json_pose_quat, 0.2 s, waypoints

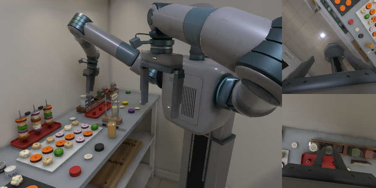R 219 -759 126, 9 -15 -98, -85 -53 0, 35. L 349 94 329, 0 0 -100, 0 -100 0, 128. Base. Camera 740 508 563, -58 -75 -32, -79 61 2
{"right": {"position": [0.219, -0.759, 0.126], "rotation": [0.042, 0.872, -0.482, 0.077], "gripper": 0.035}, "left": {"position": [0.349, 0.094, 0.329], "rotation": [0.000, -1.000, 0.000, 0.001], "gripper": 0.128}, "base": [0.000, 0.000, 0.000]}

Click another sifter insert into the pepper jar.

{"right": {"position": [0.218, -0.760, 0.118], "gripper": 0.031}, "left": {"rotation": [0.001, -1.000, 0.000, 0.001]}}
